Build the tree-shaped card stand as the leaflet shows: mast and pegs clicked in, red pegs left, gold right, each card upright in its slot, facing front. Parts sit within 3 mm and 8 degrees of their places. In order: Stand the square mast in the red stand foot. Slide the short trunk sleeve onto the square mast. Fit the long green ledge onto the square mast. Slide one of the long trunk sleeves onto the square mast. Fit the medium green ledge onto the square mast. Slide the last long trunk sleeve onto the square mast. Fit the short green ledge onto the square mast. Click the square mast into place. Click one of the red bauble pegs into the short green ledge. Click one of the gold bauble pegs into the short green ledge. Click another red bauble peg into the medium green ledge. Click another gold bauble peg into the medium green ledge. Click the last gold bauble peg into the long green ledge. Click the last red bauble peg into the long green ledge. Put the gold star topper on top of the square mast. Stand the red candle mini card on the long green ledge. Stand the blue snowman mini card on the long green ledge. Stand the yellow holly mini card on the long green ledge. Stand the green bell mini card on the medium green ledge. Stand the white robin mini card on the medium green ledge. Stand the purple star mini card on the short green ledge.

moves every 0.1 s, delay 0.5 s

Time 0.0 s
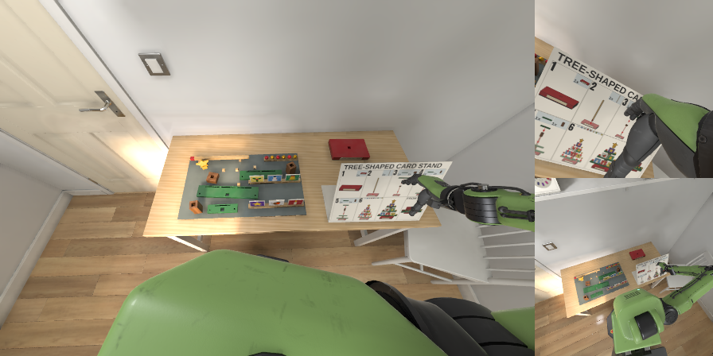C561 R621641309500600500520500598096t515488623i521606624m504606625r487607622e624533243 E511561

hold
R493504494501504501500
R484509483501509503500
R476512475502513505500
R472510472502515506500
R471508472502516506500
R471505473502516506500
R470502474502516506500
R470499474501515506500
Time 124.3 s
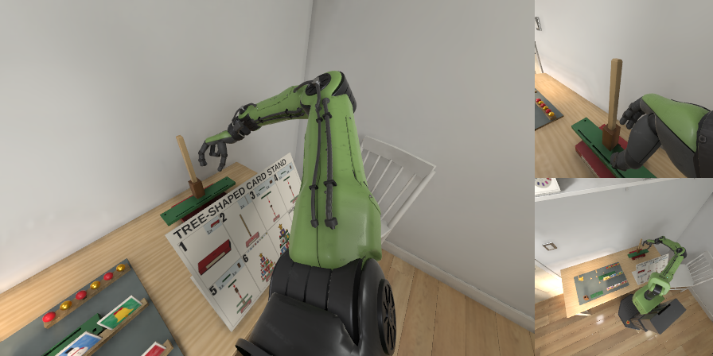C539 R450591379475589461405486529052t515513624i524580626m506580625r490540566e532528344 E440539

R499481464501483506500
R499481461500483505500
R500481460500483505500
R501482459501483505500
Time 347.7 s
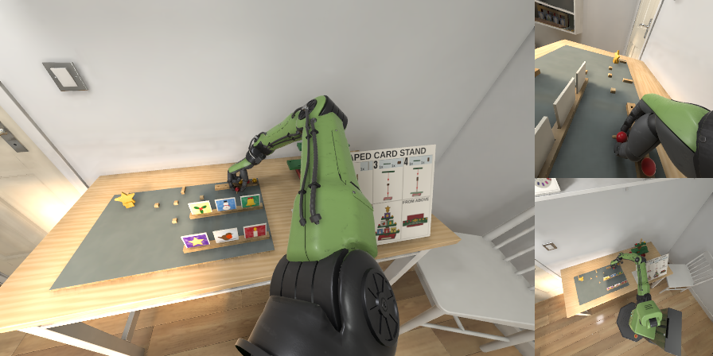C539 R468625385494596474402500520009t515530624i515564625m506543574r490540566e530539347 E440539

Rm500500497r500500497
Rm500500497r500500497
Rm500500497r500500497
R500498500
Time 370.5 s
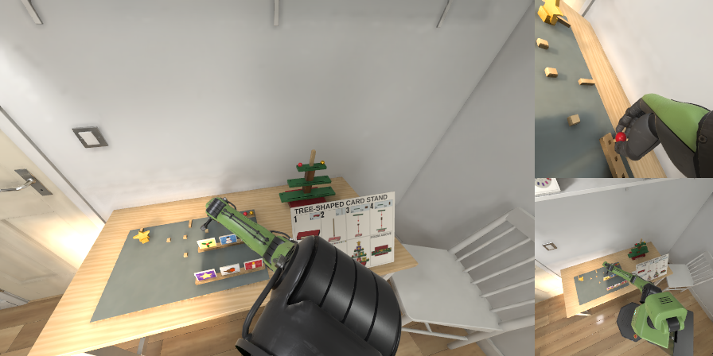C539 R440669387515595528433490573013t515532624i525559626m506559625r490543556e510625313 E440539

R477465495501497500500
R465470493500494501500t503514496i497491497m500495498
R456475492499492501500
R453479492499491502500
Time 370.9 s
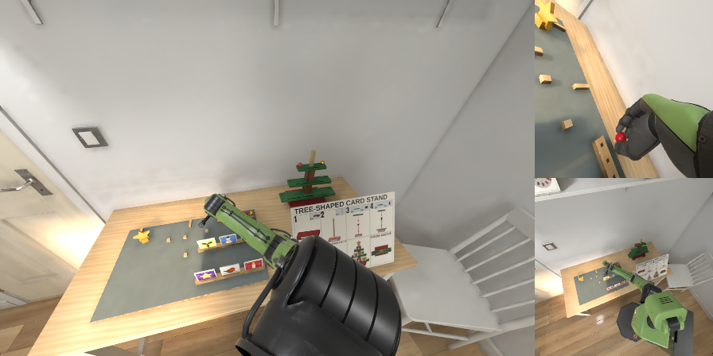C539 R440661387516594529433489574013t515532624i525559626m506559625r490543556e510624315 E440539

R453480490500490503500
R454479488500490503500
R455478487501490502500
R455476486501490502500
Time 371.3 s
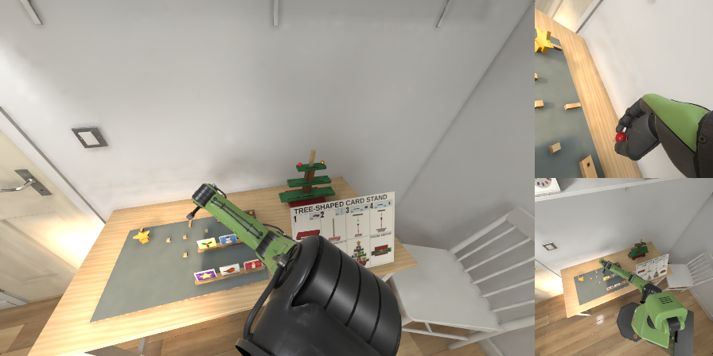C539 R429646385513594531429487570013t515532624i524560626m506559625r490543556e498622316 E440539

R457475485501490502500
R458474484502490502500
R459473482503490502500
R461471481503490502500
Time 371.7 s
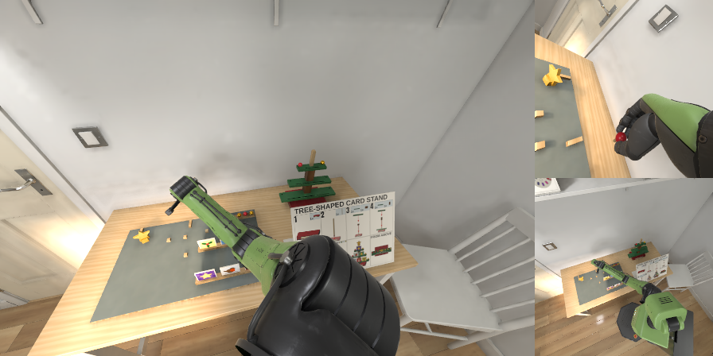C539 R408637381506595532421485559013t515532624i524560626m506559625r490543556e482617314 E440539

R463469480503490502500
R464469480503490502500
R469471481503491502500
R475474484503493502500
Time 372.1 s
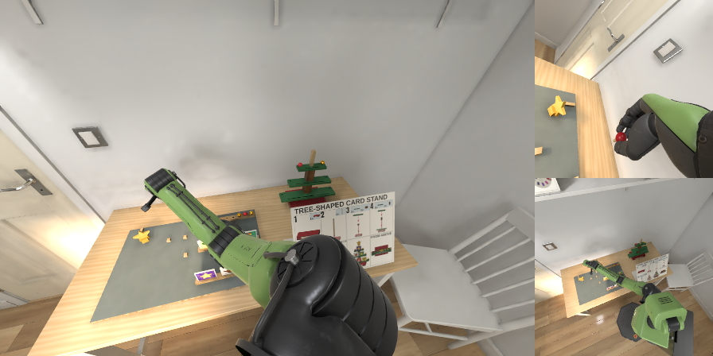C539 R390627374498594534413482546013t515532624i524560626m506559625r490543556e468610311 E440539

R486485490502496501500
R495495496
hold
Rt501514496m500496498
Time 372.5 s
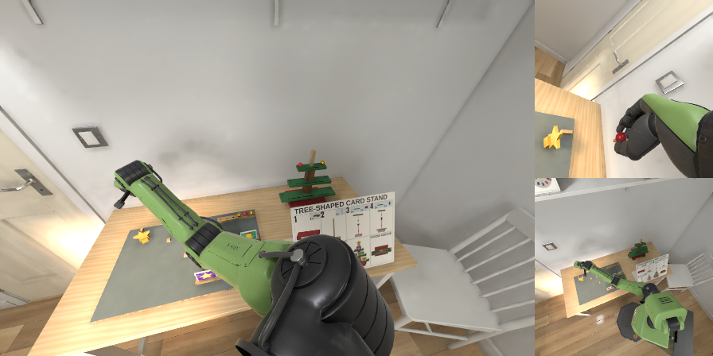C539 R374613367491592537408478531013t515532624i524560626m506559625r490543556e458601308 E440539

B500500499
B500500494
B500500484
B500500473
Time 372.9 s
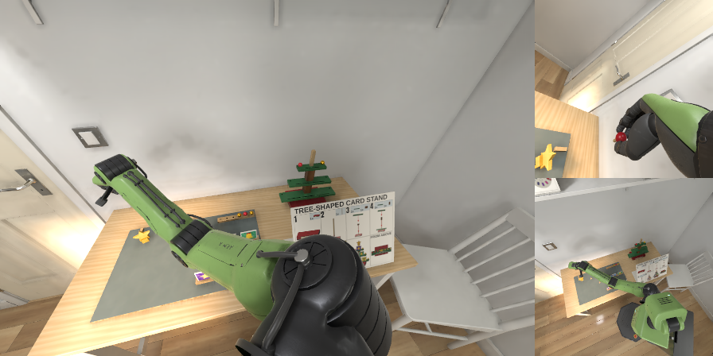C539 R369608363488591539406476526013t515532624i524560626m506559625r490543556e455599307 E440539

R502500501 B500500462
R502500501 B500500453
B500500445
B500500438
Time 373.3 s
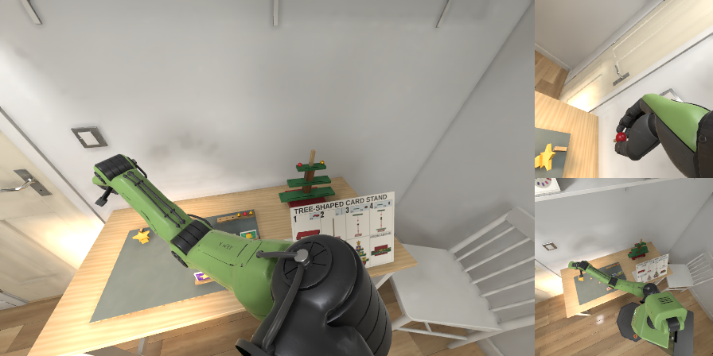C539 R369608363487591539406476526013t514532624i524560626m506560625r490543556e456599307 E440539

R500500500 B500500431
R501499501 B500500426
R501499501 B500500423
B500500420
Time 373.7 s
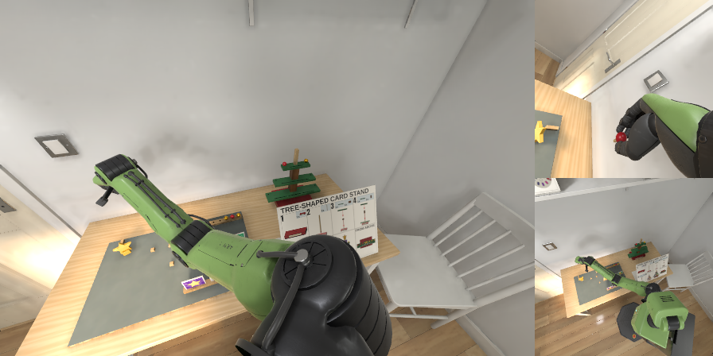C539 R369608363488591539406476526013t514532624i524560626m506560625r490543556e457599308 E440539

B500500420
B500500421
B500500422
B500500425
